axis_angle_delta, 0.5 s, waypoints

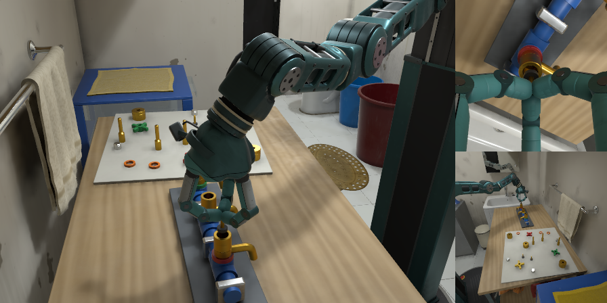R 709 171 127, -2 0 -100, -97 26 2, 1, tips 0 -8 135, 8 5 136, -8 5 136. Base. Camera 968 602 504, -47 -75 -46, -85 53 0

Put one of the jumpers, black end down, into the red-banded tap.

position: 0.1 0.0 -1.2; rotation: 0.23 0.42 0.88 0.6; gripper: 0.0; thumb: 0.0 0.7 -0.5; index: -1.1 -0.7 -0.9; middle: 1.1 -0.6 -0.9
base: 0.0 0.0 0.0
